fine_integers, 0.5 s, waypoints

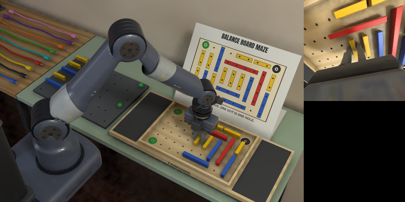R 417 -345 55, 0 0 -100, 0 -100 0, 19. Base. Camera -458 -754 1130, 60 42 -68, 56 -83 -2
41668,-34515,5502,-31373,-60,43,1894,0,0,0

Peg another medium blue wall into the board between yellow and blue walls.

41938,-33127,8502,-31345,-75,117,1895,-16,-11,0
